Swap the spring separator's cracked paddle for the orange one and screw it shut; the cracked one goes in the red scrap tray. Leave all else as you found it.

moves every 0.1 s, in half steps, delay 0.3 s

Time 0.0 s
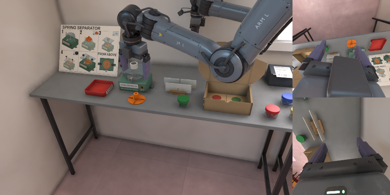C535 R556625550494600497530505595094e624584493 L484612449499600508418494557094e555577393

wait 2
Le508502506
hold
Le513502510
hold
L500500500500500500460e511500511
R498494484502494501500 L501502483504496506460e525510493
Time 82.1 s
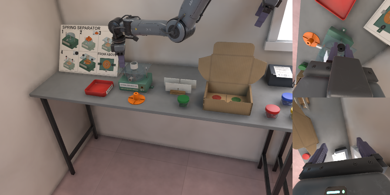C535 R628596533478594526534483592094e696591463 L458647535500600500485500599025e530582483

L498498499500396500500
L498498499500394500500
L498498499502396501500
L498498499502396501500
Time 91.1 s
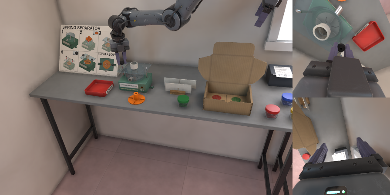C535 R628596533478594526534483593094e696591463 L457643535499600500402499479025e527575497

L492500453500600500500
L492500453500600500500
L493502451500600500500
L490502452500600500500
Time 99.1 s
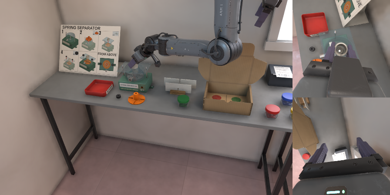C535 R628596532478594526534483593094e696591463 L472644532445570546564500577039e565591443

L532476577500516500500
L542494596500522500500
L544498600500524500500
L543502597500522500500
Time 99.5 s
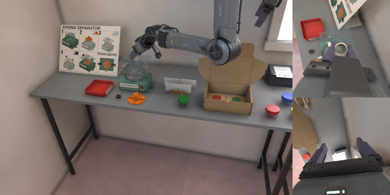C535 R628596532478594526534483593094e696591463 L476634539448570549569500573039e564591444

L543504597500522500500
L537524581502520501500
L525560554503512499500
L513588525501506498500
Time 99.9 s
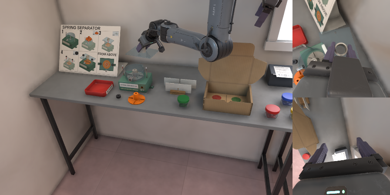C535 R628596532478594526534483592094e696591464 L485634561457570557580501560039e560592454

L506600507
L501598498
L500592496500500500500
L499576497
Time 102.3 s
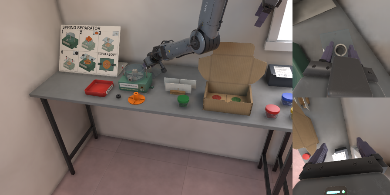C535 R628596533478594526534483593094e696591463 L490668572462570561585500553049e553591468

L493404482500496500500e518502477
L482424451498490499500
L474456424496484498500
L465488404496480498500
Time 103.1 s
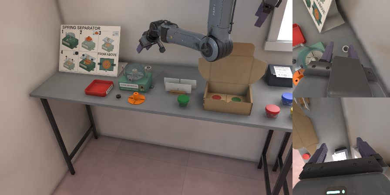C535 R628596533478594526534483593094e696591463 L484635556457572554578500562049e561592453

L478508439498486499500
L487506460498490499500
L492504477
hold
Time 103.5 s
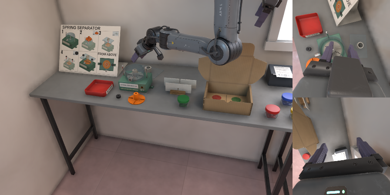C535 R628596532478594526534483593094e696591463 L477638535450574546568500573049e565591443

hold
hold
hold
hold
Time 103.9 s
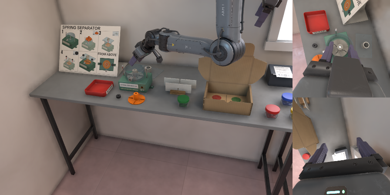C535 R628596532478594526534483593094e696591463 L475639529449574543565500576049e566590441

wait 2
L492516508500500500488
L484532513
L484540513
L492544509
L498544504
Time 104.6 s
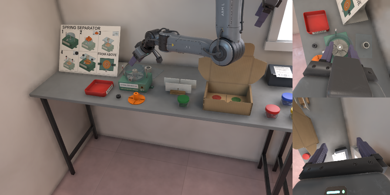C535 R628596532478594526534483593094e696591463 L475641530449574543565500576049e566590442

L500538500
L500528500
L500520500
L500512500
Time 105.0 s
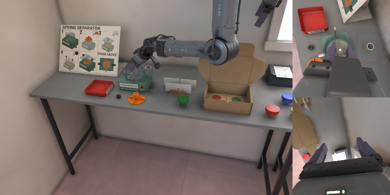C535 R628596532478594526534483592094e696591463 L472650532449574543565500576037e563591445

hold
hold
hold
L500500500500500500481
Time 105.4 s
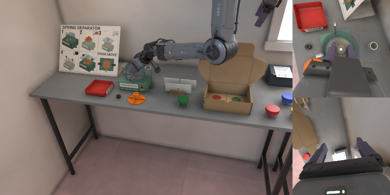C535 R628596532478594526534483592094e696591463 L472655532449574543565500576037e562591446

hold
hold
hold
hold
hold
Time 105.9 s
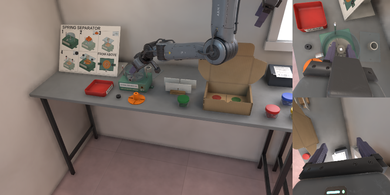C535 R628596532478594526534483593094e696591463 L472655532449574543565500576029e562591446

L500488500
L500470500500500500490
L500458500
L500450500
L498442499
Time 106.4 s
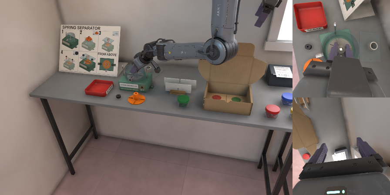C535 R628596532478594526534483593094e696591463 L472654532449574543565500576025e562591446

L496434498
L476440496
L439462489
L413482485500502500500
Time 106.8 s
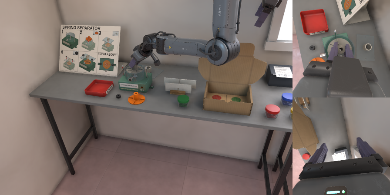C535 R628596532478594526534483593094e696591463 L472643532449574543565500576024e563591444

L406494481501504498500
L404502481501504498500
L406510481500504500500
L410518481499506502500
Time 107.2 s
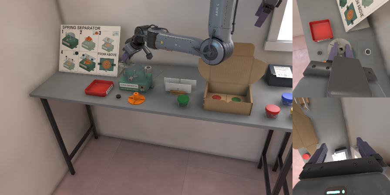C535 R628596532478594526534483593094e696591463 L461634530449574543565500576024e557591446

L416526482500506500500
L426530484500506500500
L440530487500506500500
L460526492500504500500
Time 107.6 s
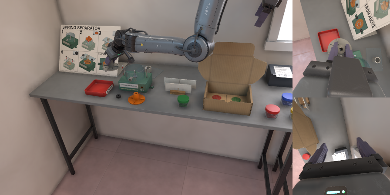C535 R628596533478594526534483592094e696591463 L440636525451574545568500573024e542590452

L474518495
L486512496500502500500
hold
L498500499
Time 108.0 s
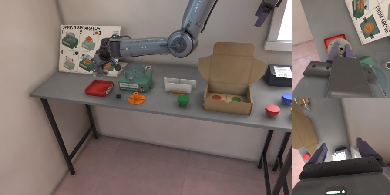C535 R628596532477594526534483593094e696591463 L426643523453574548571500570024e529586455

hold
hold
hold
hold
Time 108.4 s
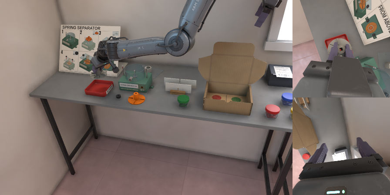C535 R628596532478594526534483593094e696591463 L425644522454574548572500570024e527585455

hold
L488514508
L475530518
L472546521
L475562518
L486570507
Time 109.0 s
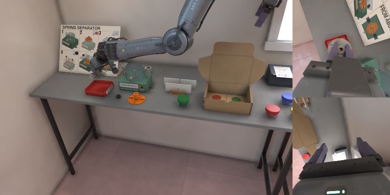C535 R628596532478594526534483593094e696591463 L423647523454574548572500570024e525584456

L495566502
L501556498
L501544498
L500530500
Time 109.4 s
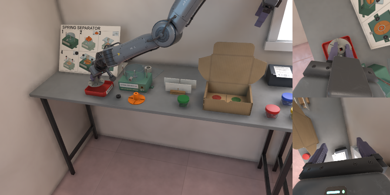C535 R628596533478594526534483592094e696591463 L418660526454574548572499570024e516579464

L500518500
L500508500
hold
hold
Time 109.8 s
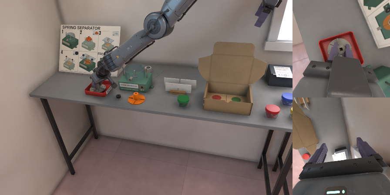C535 R628596532478594526534483592094e696591463 L418669526453574548572500570024e509573470

hold
L500500500500500500522
hold
hold
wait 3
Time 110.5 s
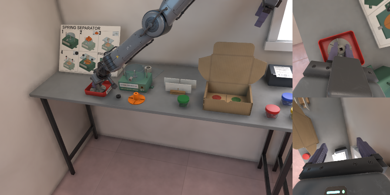C535 R628596532478594526534483593094e696591463 L418670526454574548572500570024e507572472

hold
hold
hold
hold
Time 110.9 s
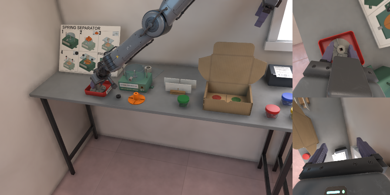C535 R628596532478594526534483592094e696591463 L418669526454574548572500570046e507572472

Le496498494
Le493496491
hold
Le492494492
L502490501
L501468498
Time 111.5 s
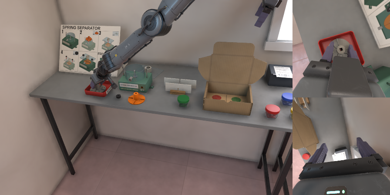C535 R628596532478594526534483593094e696591463 L418669526453574548572500570046e506571471

L507450494e527526427
L506424492
L510408491
L526410485500498500500
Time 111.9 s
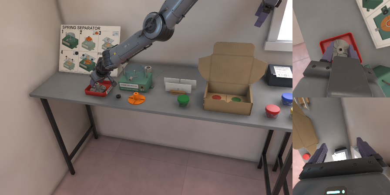C535 R628596533478594526534483593094e696591464 L418666527454574548572500570046e508574464

L548428475500494500500
L570454463502492501500
L584478456502492501500
L590490452500492500500
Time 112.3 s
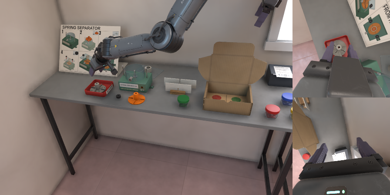C535 R628596533478594526534483593094e696591463 L423646523453575547571500571046e514578447

L591496454500490500500
L590506453502490501500
L590520453502492501500
L588532453500492500500
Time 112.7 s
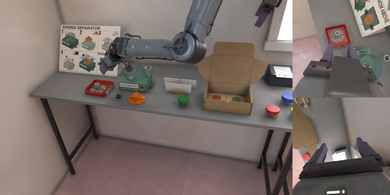C535 R628596532478594526534483593094e696591463 L442641513450575544566500575046e531582431

L584540456500492500500
L581544458500492500500
L574542460499492502500
L562534466499494502500
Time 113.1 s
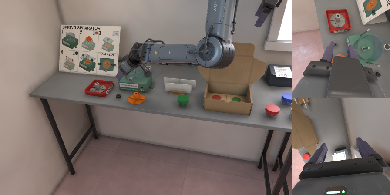C535 R628596532478594526534483593094e696591464 L460645504447574541561500579046e550582419

L550528474500494500500
L534520482
L520512489500498500500
L509506495
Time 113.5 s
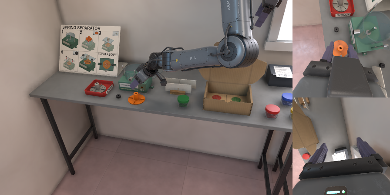C535 R628596532478594526534483593094e696591464 L478654495444574537556500583046e565580414

hold
hold
hold
hold
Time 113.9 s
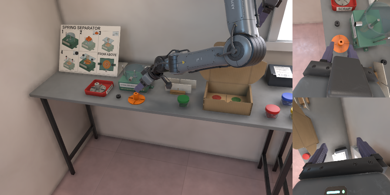C535 R628596532478594526534483592094e696591463 L482657493444574537555500584046e570579413

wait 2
L488512508
L478528517
L470538524
L471542522
L478540515
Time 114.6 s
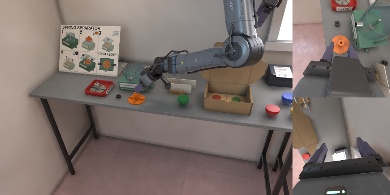C535 R628596532478594526534483593094e696591463 L480659494444574537555500584046e569579414

L489536506
L497526503
L500516500
L500508500
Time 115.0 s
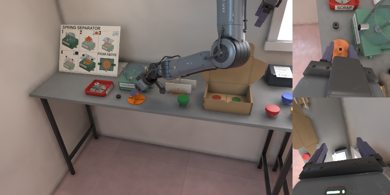C535 R628596533478594526534483592094e696591463 L474667498444574537555500584046e562583421

hold
hold
L500500500500502500471
hold
